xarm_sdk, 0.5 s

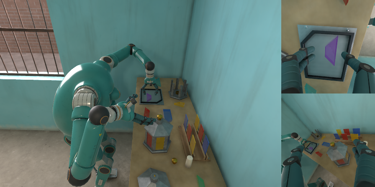R 344 -322 1157, 67 66 -34, 52 -75 -41, 126, tips 0 -75 146, 12 74 147, -12 74 147. L 407 251 889, 6 -3 -100, -100 -1 -6, 69, tips 0 44 145, 12 -43 147, -12 -42 147. Base. Camera 332 -951 1627, 0 85 -53, 100 1 2
right.set_servo_cartesian([343.7, -322.5, 1157.2, -129.9, -57.8, -10.4])
right.set_gripper_position(850)
right.move_thumb(0.0, -74.9, 145.6)
right.move_index(11.5, 73.7, 146.7)
right.move_middle(-11.5, 73.7, 146.7)
left.set_servo_cartesian([407.3, 251.1, 888.5, -176.8, -1.6, -89.8])
left.set_gripper_position(468)
left.move_thumb(0.0, 44.0, 145.4)
left.move_index(11.5, -42.5, 146.8)
left.move_middle(-11.5, -42.5, 146.8)
base.move(0.0, 0.0, 0.0)

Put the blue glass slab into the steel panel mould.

right.set_servo_cartesian([343.9, -322.5, 1157.1, -129.9, -57.8, -10.4])
left.set_servo_cartesian([474.9, 135.0, 899.2, -166.2, -10.8, -90.8])
left.set_gripper_position(497)
left.move_thumb(0.0, 46.0, 145.3)
left.move_index(11.5, -45.1, 146.7)
left.move_middle(-11.5, -44.8, 146.7)
